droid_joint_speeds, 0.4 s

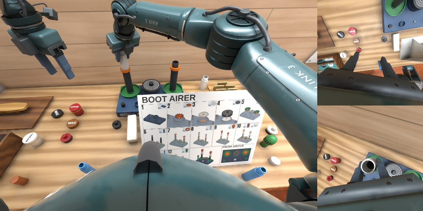R joints 99 -9 -97 44 -87 63 19, 632 122 255, 40 28 -87, 57 -82 -1, 35. L joints 113 54 -98 97 -75 100 21, 459 282 302, 0 1 -100, -38 -93 0, 62. Torso joints 386. Base. Head -3 49. Camera 106 -5 530, 65 -4 -76, -6 -100 0

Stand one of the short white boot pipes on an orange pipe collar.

[0.02, 0.01, 0.01, 0.02, 0.00, 0.01, 0.01, 0.53, 0.00, 0.00, 0.00, 0.00, 0.00, 0.00, 0.00, 0.43, 0.000, 0.000, 0.000, 0.000, 0.00, 0.00]
